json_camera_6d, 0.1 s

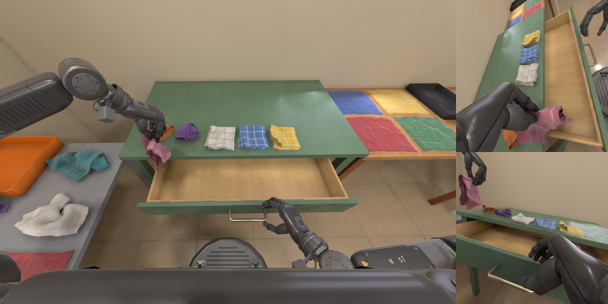R 129 216 542, -56 22 80, -1 -96 26, 39, tips 15 20 125, 21 74 125, 4 74 125, -12 74 122, -27 77 109. L -236 -45 513, -15 66 73, -83 31 -45, 0, tips 13 -40 125, 23 -50 126, 5 -53 126, -13 -47 121, -28 -48 109. Base. Head 0 52. Camera 1418, 0 -60 -80
{"right": {"position": [0.129, 0.216, 0.542], "rotation": [-0.829, -0.136, -0.543, -0.013, -0.965, 0.263], "gripper": 0.039, "thumb": [0.015, 0.020, 0.125], "index": [0.021, 0.074, 0.125], "middle": [0.004, 0.074, 0.125], "ring": [-0.012, 0.074, 0.122], "little": [-0.027, 0.077, 0.109]}, "left": {"position": [-0.236, -0.045, 0.513], "rotation": [0.531, 0.678, -0.508, -0.834, 0.313, -0.455], "gripper": 0.000, "thumb": [0.013, -0.040, 0.125], "index": [0.023, -0.050, 0.126], "middle": [0.005, -0.053, 0.126], "ring": [-0.013, -0.047, 0.121], "little": [-0.028, -0.048, 0.109]}, "base": [0.000, 0.000, 0.000], "head": [-0.001, 0.907]}

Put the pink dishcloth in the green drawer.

{"right": {"position": [0.137, 0.200, 0.535], "rotation": [-0.818, -0.139, -0.559, -0.015, -0.965, 0.262], "gripper": 0.040, "thumb": [0.015, 0.019, 0.125], "index": [0.021, 0.074, 0.125], "middle": [0.004, 0.075, 0.125], "ring": [-0.012, 0.075, 0.122], "little": [-0.027, 0.077, 0.109]}, "left": {"position": [-0.243, -0.042, 0.515], "rotation": [0.494, 0.696, -0.521, -0.856, 0.283, -0.432], "gripper": 0.000, "thumb": [0.018, -0.073, 0.109], "index": [0.019, -0.033, 0.118], "middle": [0.005, -0.043, 0.121], "ring": [-0.013, -0.047, 0.122], "little": [-0.028, -0.048, 0.109]}, "base": [0.000, 0.000, 0.000], "head": [-0.001, 0.907]}
